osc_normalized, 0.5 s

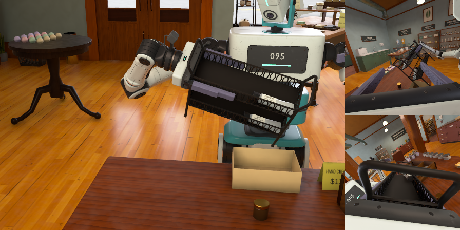R 457 -148 338, 10 96 -26, 76 -24 -60, 100. L 375 196 377, 47 -88 -7, -88 -48 1, 128. Camera 1506 -182 635, -92 -13 -36, -13 99 0

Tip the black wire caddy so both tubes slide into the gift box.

[-0.202, -0.009, -0.396, 0.341, 0.439, -0.155, -0.41, 0.000, 0.000, 0.000, 0.000, 0.000, 0.000, -1.00]
